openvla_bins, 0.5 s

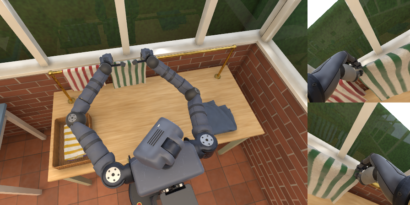R -76 -302 1197, -21 15 97, -15 -98 12, 1, tips 15 39 123, 20 54 125, 4 58 126, -12 60 121, -27 53 109. L -283 -264 1167, -2 12 99, 23 97 -11, 1, tips 16 -40 123, 21 -54 126, 4 -57 124, -13 -56 121, -28 -52 109. Base. Camera 1273, 3 -50 -87

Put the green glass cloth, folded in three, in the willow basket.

129 128 124 128 128 128 0 128 128 128 128 128 128 128 128 128 128 128 128 128 128 128 128 128 124 128 128 128 1 129 127 127 128 129 127 128 129 128 128 128 128 128 129 128 128 128 128
